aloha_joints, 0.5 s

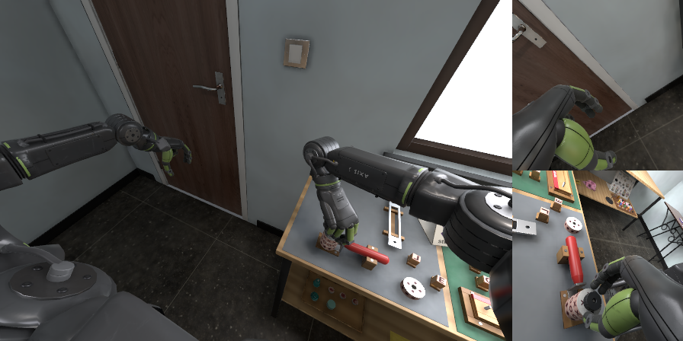R joints 89 -4 -103 59 -77 114 12, 453 -20 79, 0 0 -100, -62 -79 0, 34, tips 15 22 124, 24 71 125, 6 71 125, -10 40 66, -21 38 59. L joints 40 92 -49 98 85 -44 9, 449 509 105, 0 -1 -100, -100 1 0, 60, tips 15 -9 125, 24 -84 125, 6 -84 126, -10 -40 66, -22 -39 59. Torso joints 389. Base. Camera 97 41 562, 66 33 -67, 44 -90 0
[0.700, 1.600, -0.862, 1.708, 1.482, -0.763, 0.153, 0.63, 0.015, -0.009, 0.125, 0.024, -0.084, 0.125, 0.006, -0.084, 0.126, -0.010, -0.040, 0.066, -0.022, -0.039, 0.059, 1.552, -0.068, -1.805, 1.038, -1.343, 1.987, 0.204, 0.35, 0.015, 0.022, 0.124, 0.024, 0.071, 0.125, 0.006, 0.071, 0.125, -0.010, 0.040, 0.066, -0.021, 0.038, 0.059, 0.389, 0.000, 0.000, 0.000]

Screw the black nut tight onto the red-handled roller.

[0.703, 1.601, -0.854, 1.708, 1.487, -0.774, 0.151, 0.63, 0.015, -0.009, 0.124, 0.024, -0.085, 0.125, 0.006, -0.085, 0.126, -0.010, -0.040, 0.066, -0.021, -0.039, 0.059, 1.572, -0.053, -1.804, 1.209, -1.527, 1.995, -0.059, 0.36, 0.015, 0.023, 0.124, 0.024, 0.071, 0.125, 0.006, 0.071, 0.125, -0.010, 0.040, 0.066, -0.021, 0.039, 0.059, 0.386, 0.000, 0.000, 0.000]
